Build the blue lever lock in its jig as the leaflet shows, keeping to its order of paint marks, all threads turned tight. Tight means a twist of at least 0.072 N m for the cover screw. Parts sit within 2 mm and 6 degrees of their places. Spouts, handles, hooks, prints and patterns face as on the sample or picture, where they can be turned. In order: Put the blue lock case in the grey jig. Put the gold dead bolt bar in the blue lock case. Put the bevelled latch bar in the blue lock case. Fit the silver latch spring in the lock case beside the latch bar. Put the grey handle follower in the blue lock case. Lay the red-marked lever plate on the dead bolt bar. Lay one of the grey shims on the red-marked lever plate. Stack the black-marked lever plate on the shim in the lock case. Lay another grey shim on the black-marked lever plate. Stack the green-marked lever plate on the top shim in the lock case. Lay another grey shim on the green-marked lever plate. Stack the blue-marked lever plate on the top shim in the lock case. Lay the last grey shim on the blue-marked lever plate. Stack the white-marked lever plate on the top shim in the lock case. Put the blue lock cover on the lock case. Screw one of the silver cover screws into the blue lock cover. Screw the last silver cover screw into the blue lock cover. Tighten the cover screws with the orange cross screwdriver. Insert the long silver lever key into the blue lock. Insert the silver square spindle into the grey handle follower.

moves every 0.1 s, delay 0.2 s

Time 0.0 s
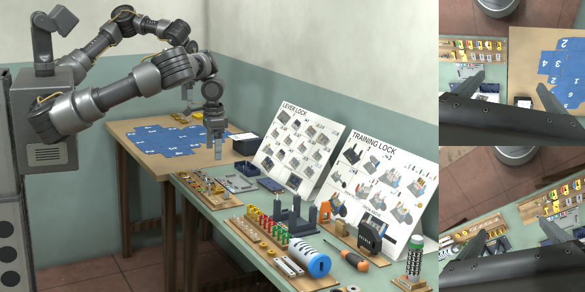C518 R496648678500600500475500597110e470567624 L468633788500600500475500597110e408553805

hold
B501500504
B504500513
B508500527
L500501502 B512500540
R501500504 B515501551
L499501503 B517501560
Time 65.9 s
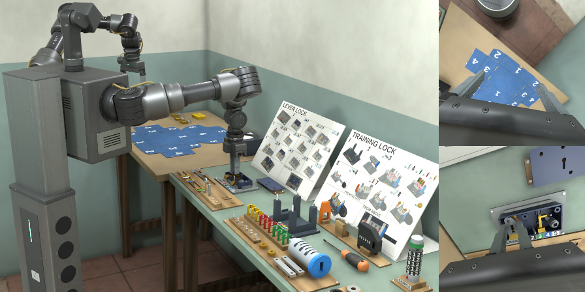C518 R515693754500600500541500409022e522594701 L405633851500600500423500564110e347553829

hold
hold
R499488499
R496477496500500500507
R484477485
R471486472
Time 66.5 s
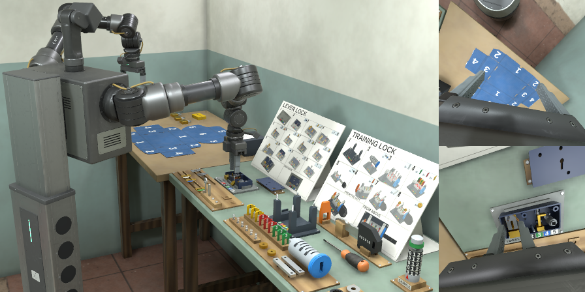C518 R515690754500600500541500409028e522593701 L405633851500600500423500564110e347553829

R463494463e505493478
R461499461500499500500e504495481
R460501461
R460502461
R463503464
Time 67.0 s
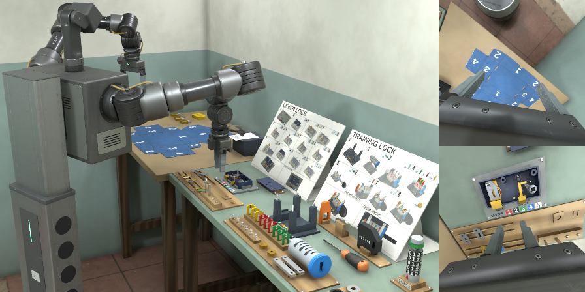C518 R499685738500600500542500409035e524588691 L405633851500600500423500564110e347553829

R469504469
R479507479
R488509488
R495507496
hold
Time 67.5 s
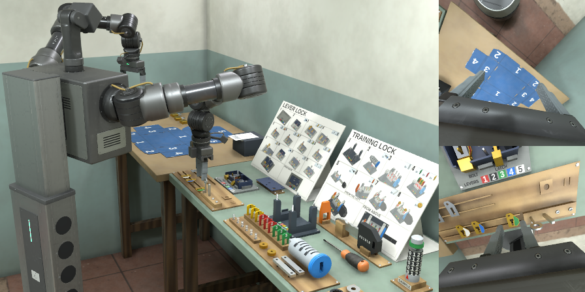C518 R484687723500600500542500409035e525590689 L405633851500600500423500564110e347553829

hold
hold
R500507500
R500514500e500508505
R500518499
R500518500
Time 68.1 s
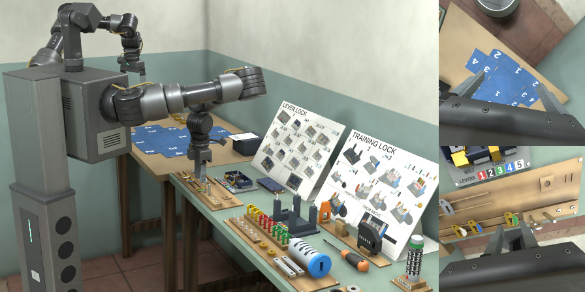C518 R483690723500600500542500409035e525592689 L405633851500600500423500564110e347553829

R500515500
R500510500
R500506500
hold
R500501500
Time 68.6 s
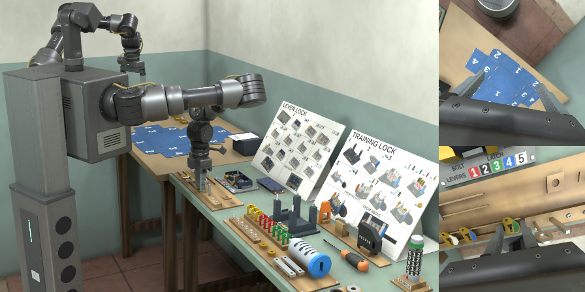C518 R483698723500600500542500409035e526598691 L405633851500600500423500564110e347553829

hold
R500501500500500500486
hold
hold
hold
R500494500
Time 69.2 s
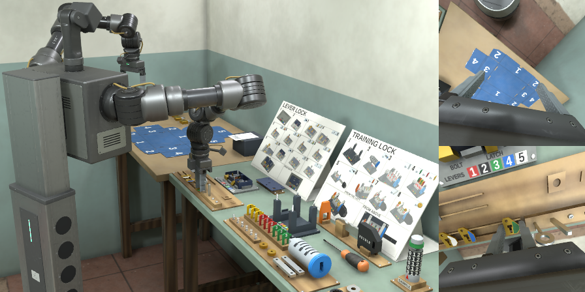C518 R483698723500600500542500409030e526599691 L405633851500600500423500564110e347553829

R500483500
R507475507
R519475518
R531482530
R539492536e497491504
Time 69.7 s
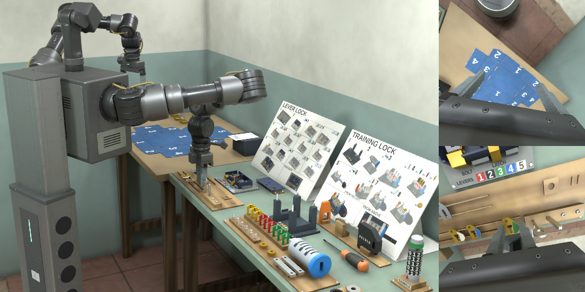C518 R485691725500600500542500409030e525594690 L405633851500600500423500564110e347553829

R542498539e497496510
R542500540e496499515
R539500538e496501517
R535501533e495502519
R527503525
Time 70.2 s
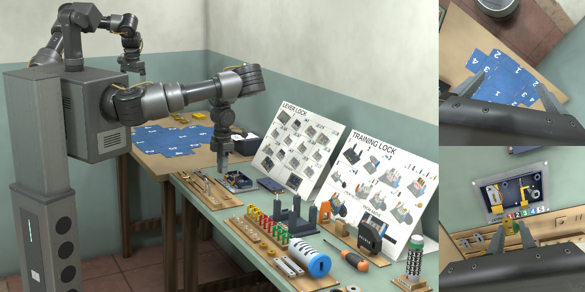C518 R505688744499600500542500409030e524590692 L405633851500600500423500564110e347553829

R517508516
R508508508
hold
hold
hold
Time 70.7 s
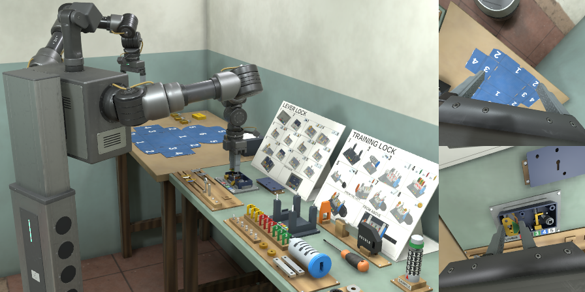C518 R515690753500600500542500409030e522592700 L405633851500600500423500564110e347553829

R500500500
hold
R500502500
R500503500
R500504499
R500504499
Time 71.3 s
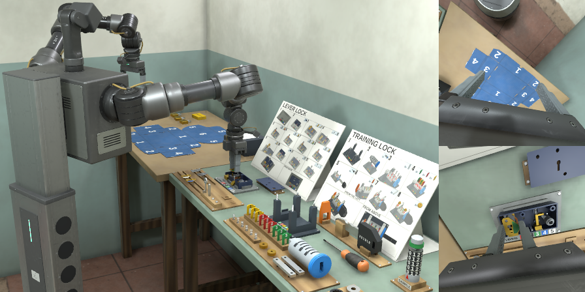C518 R515691753500600500542500409030e522592700 L405633851500600500423500564110e347553829

R500505500
R500504500
R500502500
R500501500500500500510
R500500500500500500505
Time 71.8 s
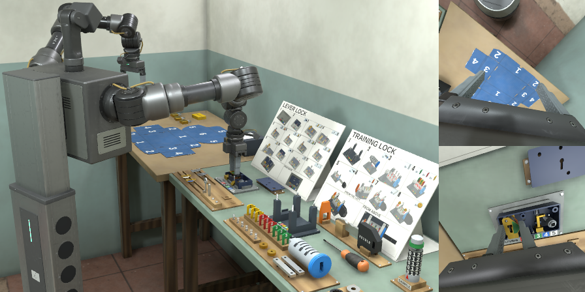C518 R515693753500600500542500409030e522594700 L405633851500600500423500564110e347553829

hold
hold
hold
hold
R499488500
R495477501500500500493
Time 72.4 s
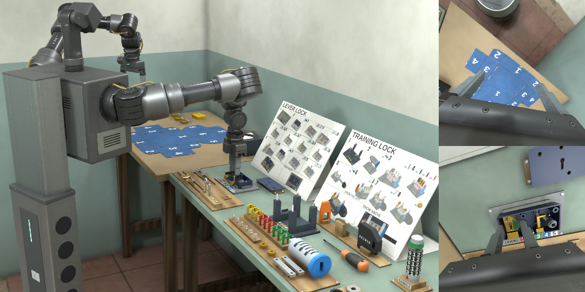C518 R515693753500600500542500409035e522594700 L405633851500600500423500564110e347553829

R479478506
R460487510
R449495513e489493525
R446499514
R451502514
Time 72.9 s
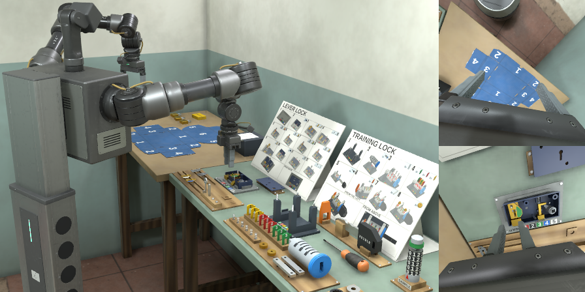C518 R507686755500600500542500409028e521590702 L405633851500600500423500564110e347553829

R458504511
R471507507
R484509504
R494507501
R498503500500499500500
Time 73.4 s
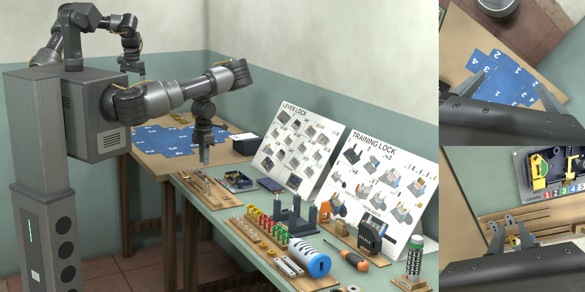C518 R484687761500600500542500409028e514590716 L405633851500600500423500564110e347553829

hold
hold
hold
R501507500
R501514500
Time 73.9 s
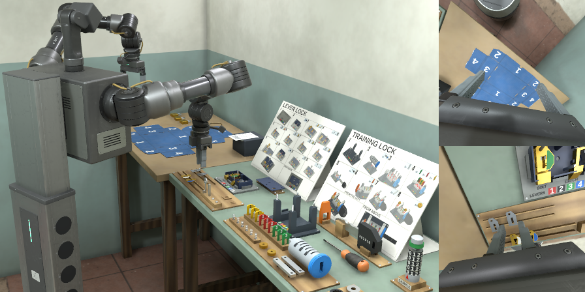C518 R482689762500600500543500410028e514592718 L405633851500600500423500564110e347553829

R500518499
R500518500
R500515500
R500511500
R500506500
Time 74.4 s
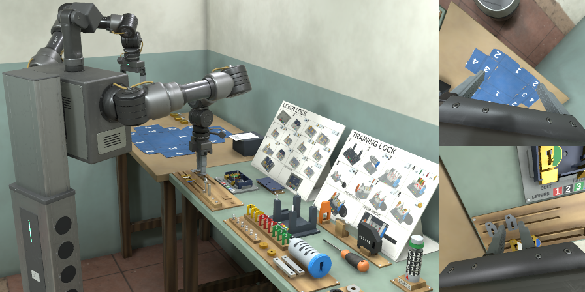C518 R483695762500600500543500410028e514597719 L405633851500600500423500564110e347553829

R500503500
R500501500501500500485
hold
R500501500500500500500
hold
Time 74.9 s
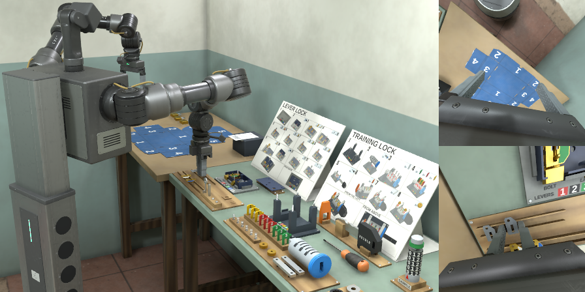C518 R483698762500600500543500410027e514599719 L405633851500600500423500564110e347553829

R500499500
R500489500
R504477499
R518473496e506477485
R535478491
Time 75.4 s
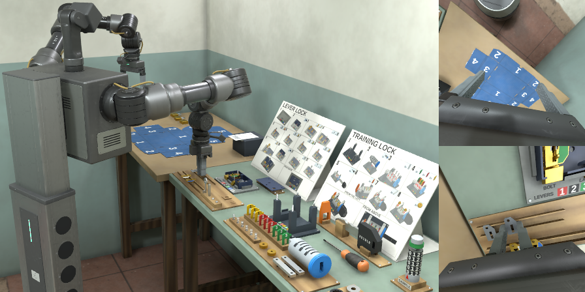C518 R483697762500600500543500410022e514598719 L405633851500600500423500564110e347553829

R549487488500501500500
R555496486
R552500488500501500500
R544502490
R530505493
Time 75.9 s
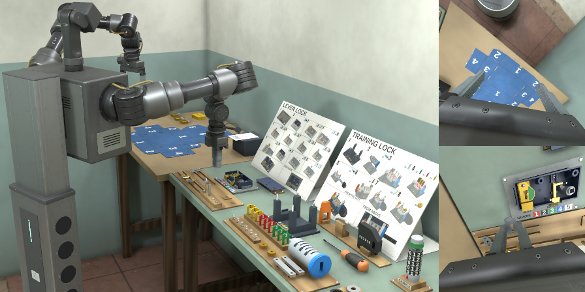C518 R501688757500600500542500409022e520591706 L405633851500600500423500564110e347553829

R517508495
R507506498
hold
hold
hold
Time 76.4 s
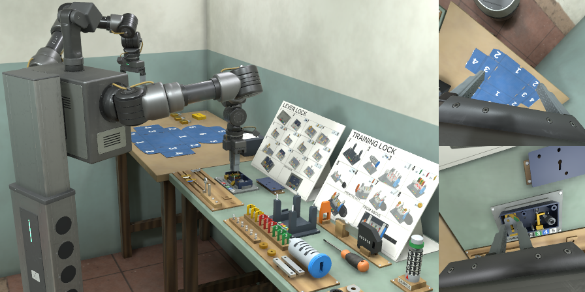C518 R515690754500600500542500409022e522593700 L405633851500600500423500564110e347553829

hold
hold
hold
R499500500
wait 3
R500501500
R500502500
R500504500
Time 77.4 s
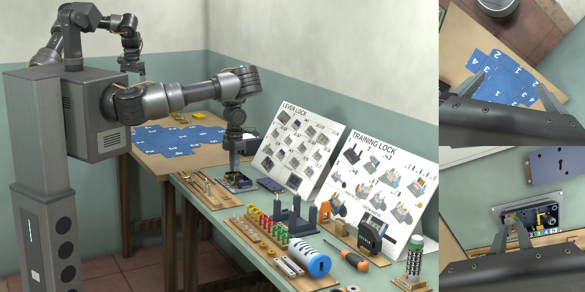C518 R515690754500600500542500409022e522593700 L405633851500600500423500564110e347553829

R500504500
R500505500
R500504500
R500503500
R500501500
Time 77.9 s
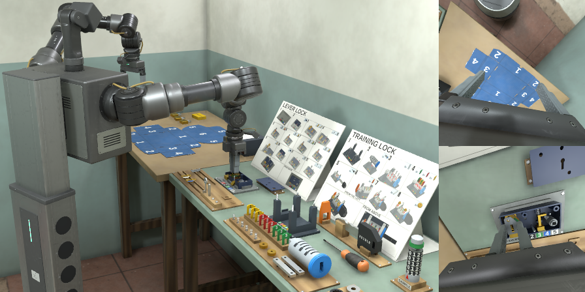C518 R515692754500600500542500409022e522594701 L405633851500600500423500564110e347553829

R500501500500500500510
R500500500500500500506
hold
hold
hold
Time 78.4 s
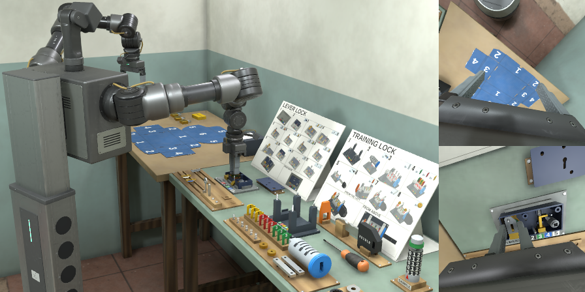C518 R515693754500600500542500409031e522595701 L405633851500600500423500564110e347553829

hold
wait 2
R499488500e499488498
R496478499500500500504
R480478495
R461486491
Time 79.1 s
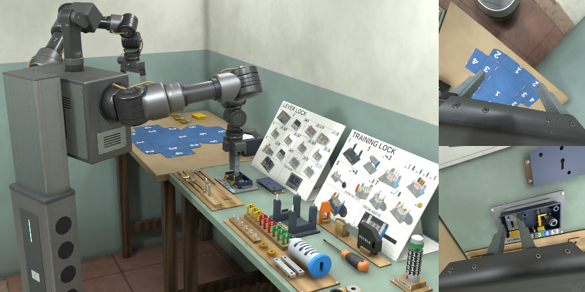C518 R515690755500600501542500409028e522593701 L405633851500600500423500564110e347553829

R451493489
R447498489
R446501488
R447502488e491498521
R453502489
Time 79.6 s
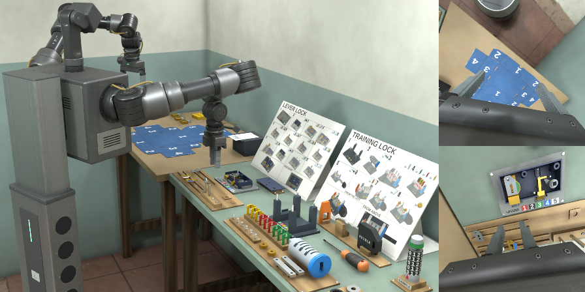C518 R493685750500600501542500409032e521589701 L405633851500600500423500564110e347553829

R460503491
R473507494
R485509497499499501500
R494507499
R498503499
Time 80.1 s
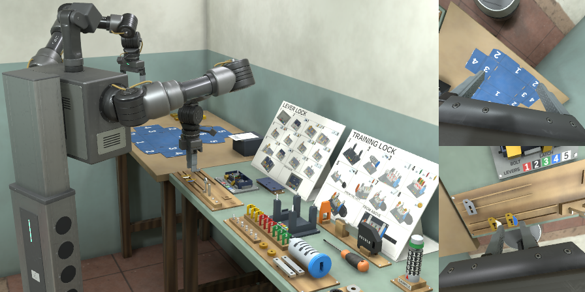C518 R473687745501600500542500409032e517589712 L405633851500600500423500564110e347554829

hold
hold
hold
R500507500
R500514500
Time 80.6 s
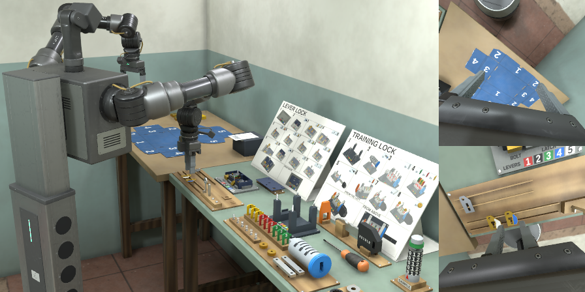C518 R472689745500600500543500410032e516591713 L405633851500600500423500564110e347554829

R500518500501501500500
R501518500
R500515500
R500511500
R500506500
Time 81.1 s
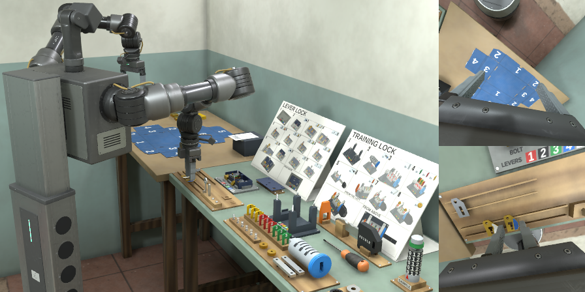C518 R473696745500600500542500409032e517597714 L405633851500600500423500564110e347554829

hold
hold
R500500500500500500486
hold
hold
hold
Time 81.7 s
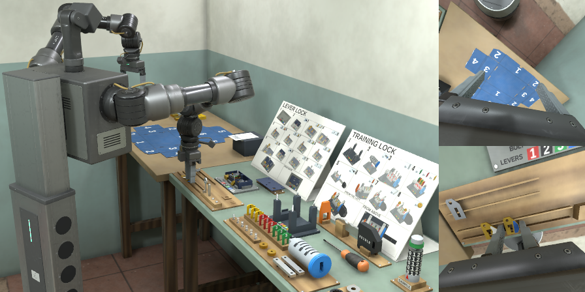C518 R473698745500600500542500409030e517599715 L405633851500600500423500564110e347554829

R500494500
R500483500
R510475502
R526475505e507476480
R541482508
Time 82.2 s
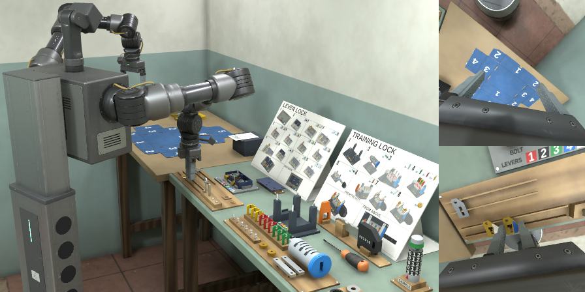C518 R473694745500600501542501409027e517597714 L405633851500600500423500564110e347554829

R551491510
R555498511
R556501511
R551501510
R546501510
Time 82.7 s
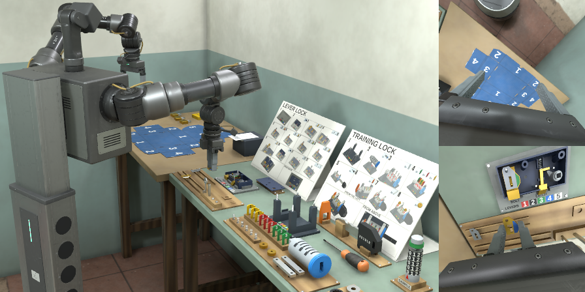C518 R496688750499600500542501409027e521591702 L405633851500600500423500564110e347553829

R535503508
R522507504
R511507502500500499500
R504504501
hold
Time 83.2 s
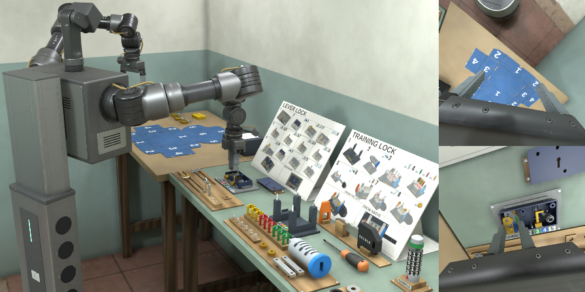C518 R515690753499600500542500409027e523593699 L405633851500600500423500564110e347553829

hold
hold
hold
R500501500e499498502
R499503499e500499500
R499504500e500502501
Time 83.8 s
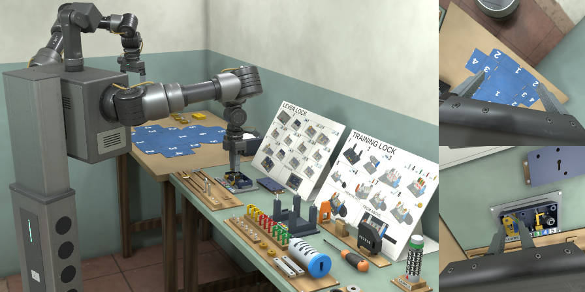C518 R515690754500600500542500409027e523593700 L405633851500600500423500564110e347553829

R499505500500501500500e500503501
R500505500
R500504499
R500502500
R500501500500500500510
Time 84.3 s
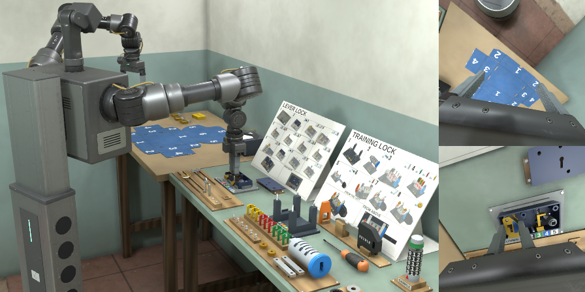C518 R515693754500600500541500409027e522594700 L405633851500600500423500564110e347553829

R500500500500500500505
hold
hold
hold
hold
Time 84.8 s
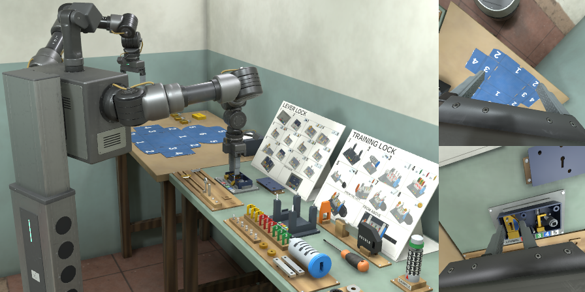C518 R515693754500600500541500409032e522594700 L405633851500600500423500564110e347553829

R499488500
R496478502500500500496
R481478509
R465486516
R454493522
R451498524e484497535
